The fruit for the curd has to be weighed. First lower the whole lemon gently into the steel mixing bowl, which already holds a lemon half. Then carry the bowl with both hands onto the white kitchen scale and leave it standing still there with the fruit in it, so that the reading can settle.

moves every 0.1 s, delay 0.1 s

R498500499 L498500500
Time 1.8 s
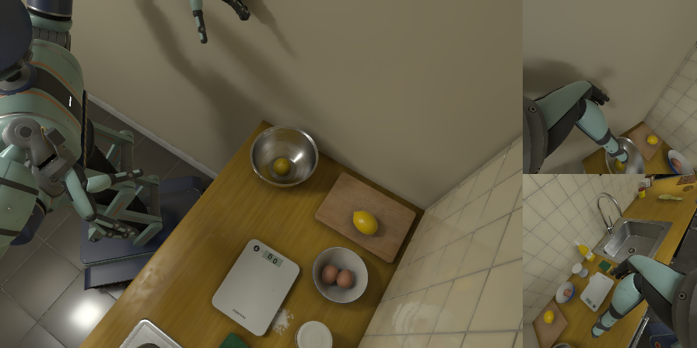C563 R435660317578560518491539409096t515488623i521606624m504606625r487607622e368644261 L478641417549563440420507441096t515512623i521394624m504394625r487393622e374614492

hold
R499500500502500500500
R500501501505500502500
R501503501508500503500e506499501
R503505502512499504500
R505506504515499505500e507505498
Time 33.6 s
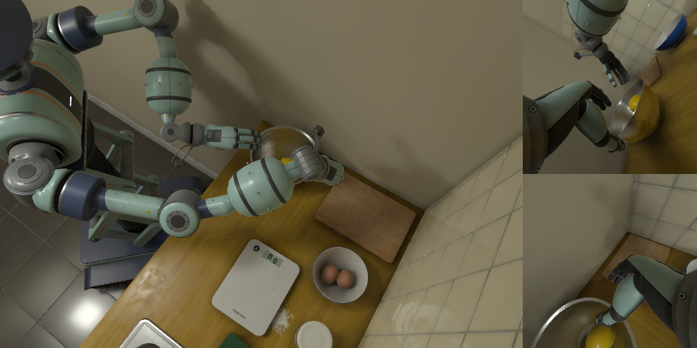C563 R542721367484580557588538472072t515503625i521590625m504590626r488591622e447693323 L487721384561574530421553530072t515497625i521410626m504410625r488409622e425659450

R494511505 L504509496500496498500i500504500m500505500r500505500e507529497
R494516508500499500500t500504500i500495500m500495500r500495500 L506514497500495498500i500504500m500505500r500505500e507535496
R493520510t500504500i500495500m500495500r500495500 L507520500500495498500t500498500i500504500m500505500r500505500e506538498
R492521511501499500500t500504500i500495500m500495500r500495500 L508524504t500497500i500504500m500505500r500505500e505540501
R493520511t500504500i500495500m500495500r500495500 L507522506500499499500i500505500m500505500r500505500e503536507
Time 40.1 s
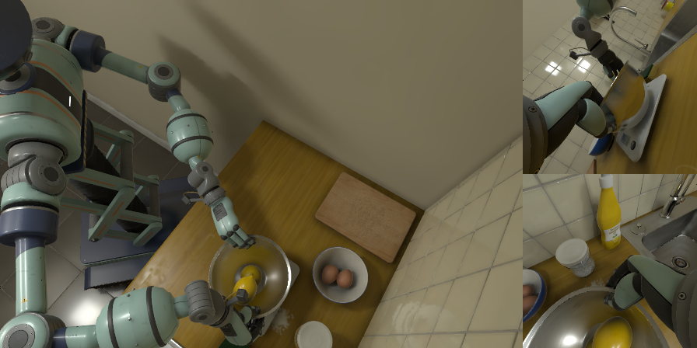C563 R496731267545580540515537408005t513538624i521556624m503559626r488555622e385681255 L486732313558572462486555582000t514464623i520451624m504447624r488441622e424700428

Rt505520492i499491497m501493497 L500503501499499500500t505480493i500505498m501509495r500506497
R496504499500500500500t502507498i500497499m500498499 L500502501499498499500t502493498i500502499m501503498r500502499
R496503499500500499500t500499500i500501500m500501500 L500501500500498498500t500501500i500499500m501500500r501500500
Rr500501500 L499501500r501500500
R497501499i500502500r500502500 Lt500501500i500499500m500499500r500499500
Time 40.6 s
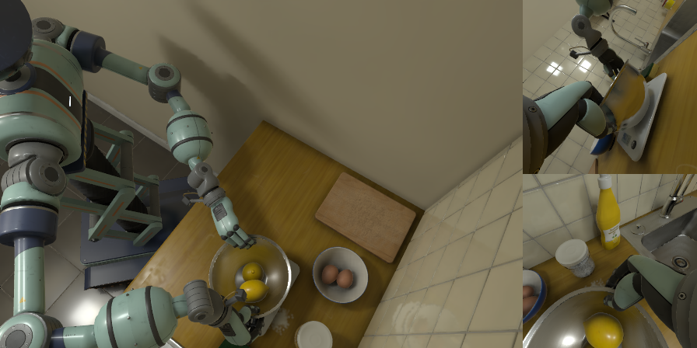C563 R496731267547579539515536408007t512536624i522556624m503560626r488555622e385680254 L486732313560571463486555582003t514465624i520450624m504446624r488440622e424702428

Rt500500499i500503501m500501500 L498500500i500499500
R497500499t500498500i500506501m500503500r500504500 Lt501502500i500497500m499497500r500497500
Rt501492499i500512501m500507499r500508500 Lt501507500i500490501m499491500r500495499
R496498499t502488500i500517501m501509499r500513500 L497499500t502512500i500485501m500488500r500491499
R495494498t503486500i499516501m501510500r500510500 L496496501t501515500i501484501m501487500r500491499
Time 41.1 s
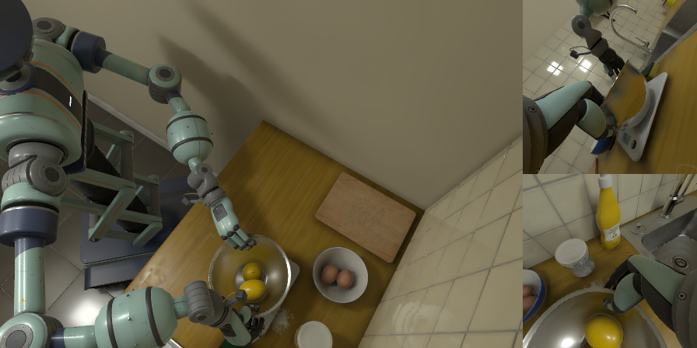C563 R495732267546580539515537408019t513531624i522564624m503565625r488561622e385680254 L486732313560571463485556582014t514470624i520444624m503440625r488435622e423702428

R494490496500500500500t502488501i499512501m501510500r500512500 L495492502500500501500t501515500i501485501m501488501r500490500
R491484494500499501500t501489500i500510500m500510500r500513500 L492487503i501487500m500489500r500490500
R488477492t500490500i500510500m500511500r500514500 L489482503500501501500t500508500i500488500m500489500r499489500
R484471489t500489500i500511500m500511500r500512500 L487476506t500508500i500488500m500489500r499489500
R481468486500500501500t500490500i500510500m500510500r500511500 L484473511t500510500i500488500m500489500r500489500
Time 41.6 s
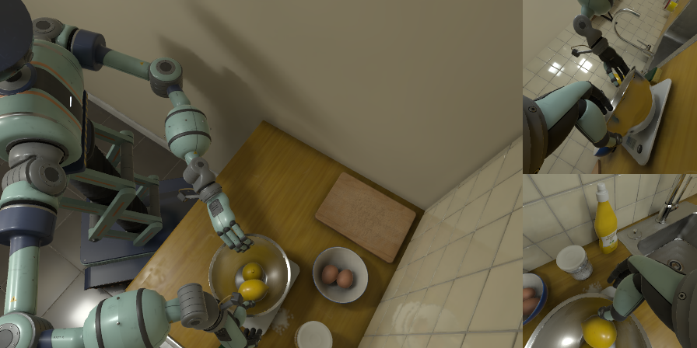C563 R493723264545580540515537408055t515513624i521584625m504581625r488581622e382675254 L483726314559572462485556582052t515488624i521422625m504421625r488419621e425698430

R480469486i500505500 L481473517i500491500m500491500r500492500
R481473487i500501500 L480473522t500504500m500495500r500496500
R485481490i500499500 L480477523e504485530
R489488493e505509499 L482482522t500499500e503487527
R494494497i500499500 L487487517e502490519
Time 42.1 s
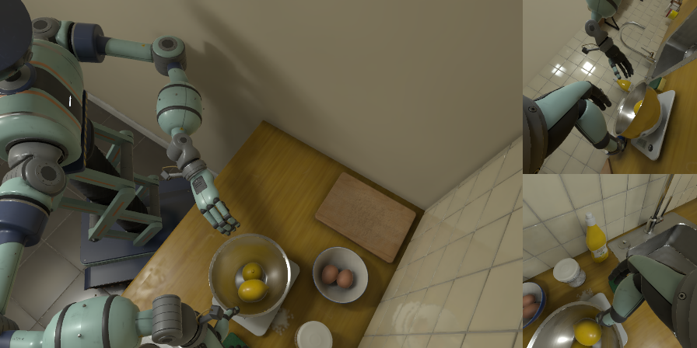C563 R484709258544580540515538408070t515505624i521590625m504589625r487590622e373663254 L474712325559571462485556582071t515496624i521411625m504411625r487410622e428690444

L491493510e500495514
Re515514498 L495496504e501498507
Le500499502
hold
hold
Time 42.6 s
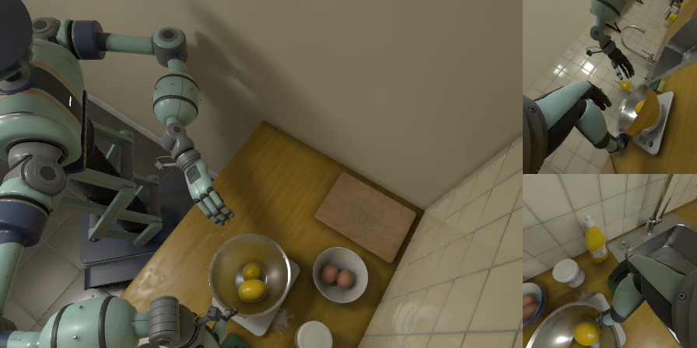C563 R484709257544580540515538408070t515504624i521589625m504589625r487590622e372662254 L472710329558572462485556582070t515495624i521411625m504411625r487410622e429688450

hold
hold
hold
hold
hold
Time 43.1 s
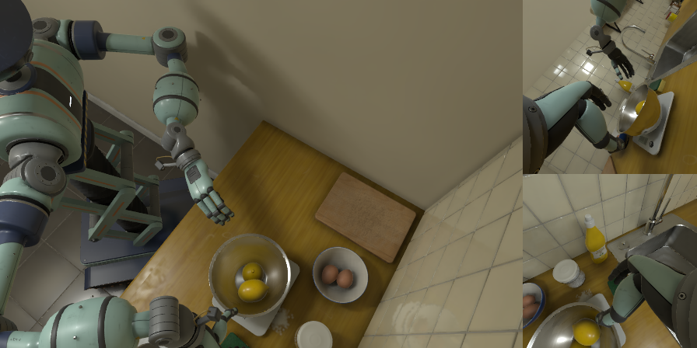C563 R484709257544580540515538408070t515504624i521589625m504589625r487590622e372663254 L472709329558572462485556582070t515495624i521411625m504411625r487410622e429687450

hold
R497499500
hold
hold
hold
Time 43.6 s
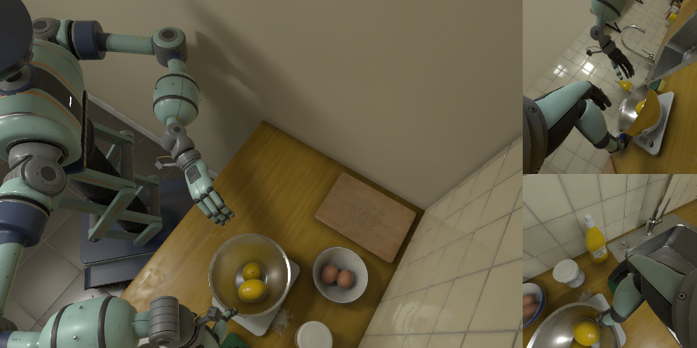C563 R484709257544580540515538408070t515504624i521589625m504589625r487590622e372663254 L472709329558572462485556582070t515495624i521411625m504411625r487410622e429687450

done
